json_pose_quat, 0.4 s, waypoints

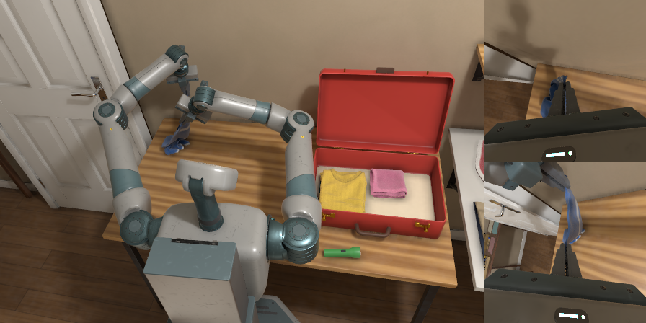R 622 257 1005, 38 56 -73, -1 -79 -61, 3. L 805 288 1006, 36 14 -92, 25 -97 -5, 5. Base. Camera -574 -287 2050, 67 18 -72, 15 -98 -11
{"right": {"position": [0.622, 0.257, 1.005], "rotation": [0.316, -0.929, 0.069, -0.182], "gripper": 0.003}, "left": {"position": [0.805, 0.288, 1.006], "rotation": [0.049, -0.973, -0.120, -0.193], "gripper": 0.005}, "base": [0.000, 0.000, 0.000]}

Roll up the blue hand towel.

{"right": {"position": [0.616, 0.220, 1.042], "rotation": [0.259, -0.938, -0.047, -0.227], "gripper": 0.005}, "left": {"position": [0.787, 0.287, 1.042], "rotation": [0.025, -0.952, -0.210, -0.222], "gripper": 0.006}}
